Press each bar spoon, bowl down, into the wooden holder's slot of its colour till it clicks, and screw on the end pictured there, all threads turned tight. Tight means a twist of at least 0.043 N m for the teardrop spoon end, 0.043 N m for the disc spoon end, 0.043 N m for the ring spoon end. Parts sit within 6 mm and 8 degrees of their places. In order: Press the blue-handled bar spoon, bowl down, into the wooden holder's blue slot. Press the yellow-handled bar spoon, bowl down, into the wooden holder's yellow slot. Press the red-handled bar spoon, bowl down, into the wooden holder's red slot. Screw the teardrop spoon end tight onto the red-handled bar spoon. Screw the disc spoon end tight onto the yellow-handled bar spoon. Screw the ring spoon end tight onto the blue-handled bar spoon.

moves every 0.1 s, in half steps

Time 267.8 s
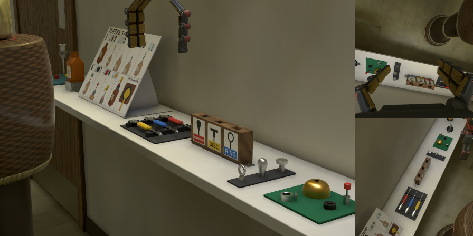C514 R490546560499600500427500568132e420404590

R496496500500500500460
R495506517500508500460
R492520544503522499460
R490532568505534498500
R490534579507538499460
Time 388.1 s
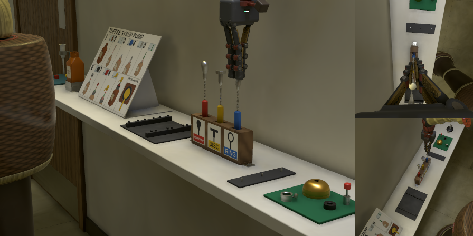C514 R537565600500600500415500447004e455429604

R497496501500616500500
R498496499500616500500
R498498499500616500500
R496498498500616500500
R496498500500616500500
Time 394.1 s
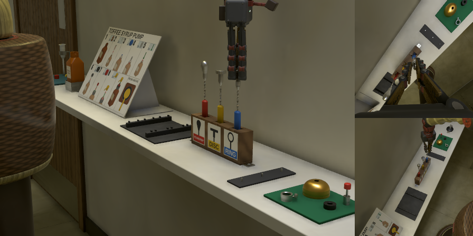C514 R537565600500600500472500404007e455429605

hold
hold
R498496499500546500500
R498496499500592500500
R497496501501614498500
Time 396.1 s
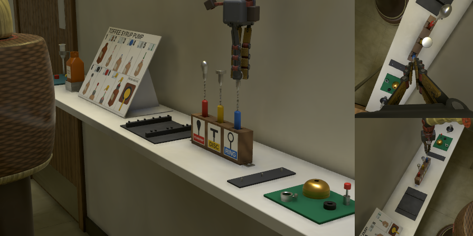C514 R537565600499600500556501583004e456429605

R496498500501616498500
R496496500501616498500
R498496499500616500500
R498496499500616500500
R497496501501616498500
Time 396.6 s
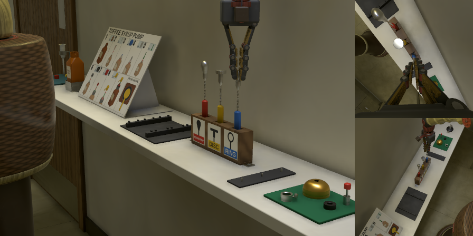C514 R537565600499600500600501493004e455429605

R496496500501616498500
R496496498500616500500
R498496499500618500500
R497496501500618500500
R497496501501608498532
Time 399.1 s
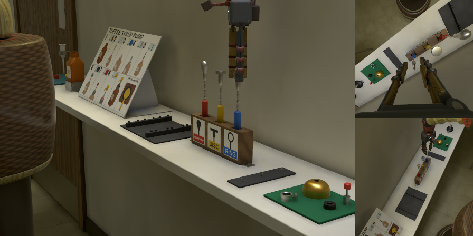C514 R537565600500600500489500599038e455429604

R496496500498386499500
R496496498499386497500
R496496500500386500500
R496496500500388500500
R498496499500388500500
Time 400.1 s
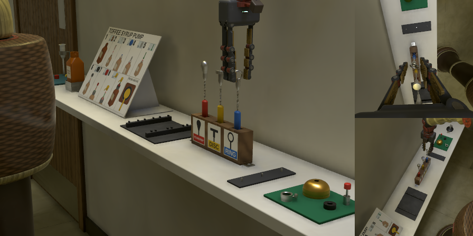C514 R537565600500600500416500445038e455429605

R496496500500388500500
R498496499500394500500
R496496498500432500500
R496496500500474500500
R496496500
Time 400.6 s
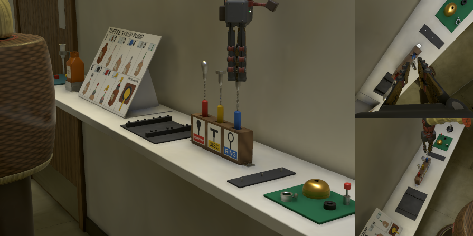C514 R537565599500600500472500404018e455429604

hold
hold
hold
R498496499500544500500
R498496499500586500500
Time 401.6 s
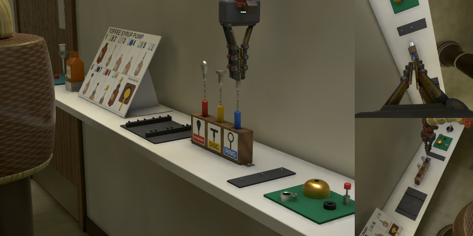C514 R537566600500600500402500479004e455429605

R496498498500608500500
R496498498500610500500
R497498501500610500500
R497498501500608500500
R496498500500608500500
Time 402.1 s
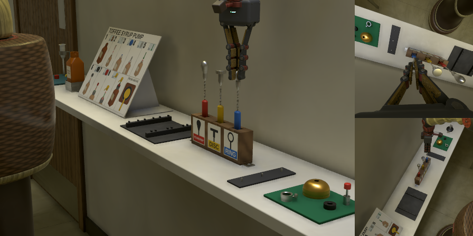C514 R537566600500600500428500570004e455429605

R496498498501610498500
R496498498501610498500
R497496501500608500500
R497496501500608500500
R498496499501608498500
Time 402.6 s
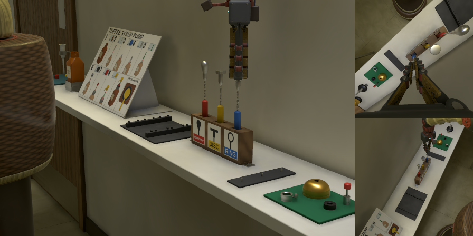C514 R537566600499600499518501598004e455429605

R496496498501608498500
R496496500501610498500
R497496501500602500500
R497496501500566500500
hold
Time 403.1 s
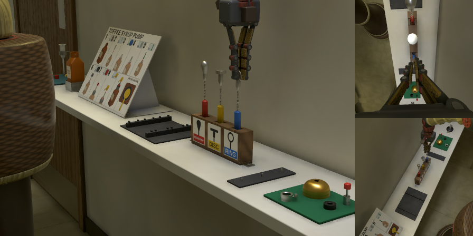C514 R537566600499600500586501551005e455429605

R496496500501506498500
hold
hold
R498494499
R498492499
hold
R497490501
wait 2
R498490499500504500532
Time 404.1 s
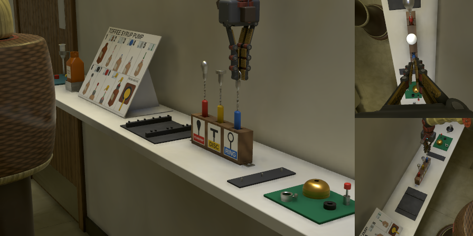C514 R537566600500600500586500550005e455429605

hold
hold
hold
hold
hold
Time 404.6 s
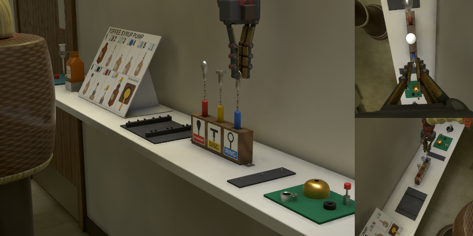C514 R538564599500600500587500549014e455429605

hold
R496500500
hold
hold
hold
hold
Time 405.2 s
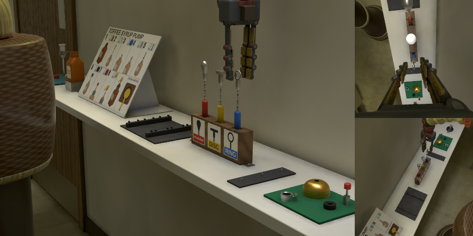C514 R537565600500600500587500549038e455429605

R496472500
R496446500
R498416499
R494404499
R498402499
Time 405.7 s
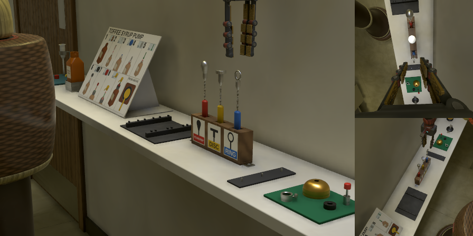C514 R537548599500600500587500549038e449421605

R497418501500500500500
R497454501
R500480500
hold
hold
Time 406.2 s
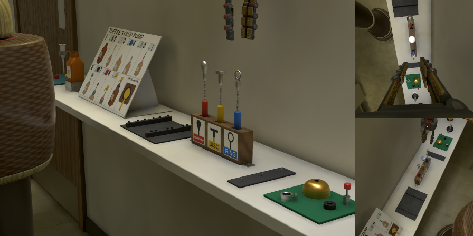C514 R538540600500600500587500549038e446417605

hold
hold
hold
hold
hold
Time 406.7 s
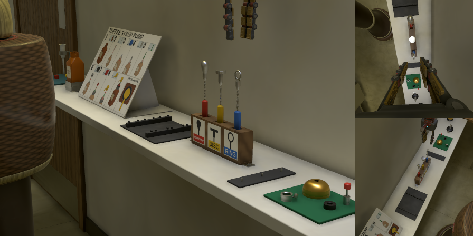C514 R537540600500600500587500549038e446417605

hold
hold
hold
hold
hold
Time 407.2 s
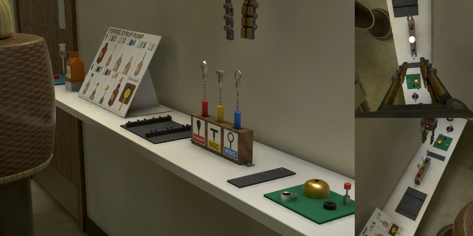C514 R537540600500600500587500549038e446417605

done
